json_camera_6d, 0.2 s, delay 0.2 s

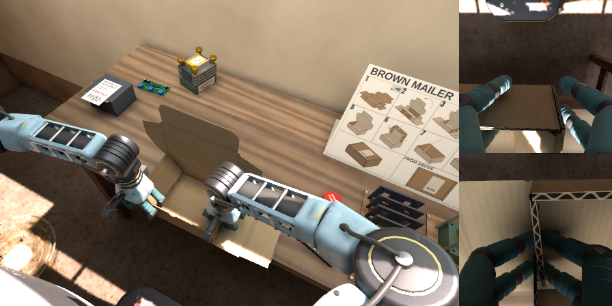R -14 177 685, -3 53 85, -90 -39 21, 0, tips 18 -3 126, 19 11 126, -19 6 125, -19 -7 125. L -228 138 676, -2 60 80, -90 -36 25, 50, tips 18 33 131, 19 -33 131, -19 -34 131, -19 33 131. Base. Camera 1512, 5 -59 -81
{"right": {"position": [-0.014, 0.177, 0.685], "rotation": [-0.437, 0.757, -0.486, -0.899, -0.386, 0.207], "gripper": 0.000, "thumb": [0.018, -0.003, 0.126], "index": [0.019, 0.011, 0.126], "middle": [-0.019, 0.006, 0.125], "ring": [-0.019, -0.007, 0.125]}, "left": {"position": [-0.228, 0.138, 0.676], "rotation": [-0.438, 0.712, -0.549, -0.899, -0.361, 0.249], "gripper": 0.050, "thumb": [0.018, 0.033, 0.131], "index": [0.019, -0.033, 0.131], "middle": [-0.019, -0.034, 0.131], "ring": [-0.019, 0.033, 0.131]}, "base": [0.000, 0.000, 0.000]}

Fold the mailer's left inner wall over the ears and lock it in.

{"right": {"position": [-0.014, 0.185, 0.694], "rotation": [-0.438, 0.758, -0.483, -0.899, -0.383, 0.214], "gripper": 0.000, "thumb": [0.018, 0.008, 0.121], "index": [0.019, -0.005, 0.120], "middle": [-0.019, -0.008, 0.117], "ring": [-0.019, 0.007, 0.117]}, "left": {"position": [-0.245, 0.136, 0.691], "rotation": [-0.511, 0.678, -0.529, -0.858, -0.438, 0.267], "gripper": 0.050, "thumb": [0.018, 0.033, 0.131], "index": [0.019, -0.033, 0.131], "middle": [-0.019, -0.030, 0.131], "ring": [-0.019, 0.033, 0.131]}, "base": [0.000, 0.000, 0.000]}
